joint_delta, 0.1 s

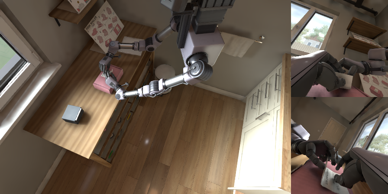R joints 33 8 63 76 -65 -66, 660 -140 93, 25 56 -79, 52 61 59, 3, tips 15 34 123, 22 61 125, 5 43 74, -11 40 66, -27 37 59. L joints 38 -11 29 117 -58 -85, 615 -122 110, 16 -96 -20, -70 3 -71, 15, tips 15 -32 125, 22 -62 126, 5 -62 125, -11 -40 66, -27 -37 59. Torso joints 659. Base. Camera 399 761 1286, -4 -47 -88, -99 12 -2

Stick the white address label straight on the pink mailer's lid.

R494499501499500500516t502485503i500500500m500500500r500500500l500500500 L478498540484509521499t500500500i500500500m500500500r500500500l499500500 B500500500
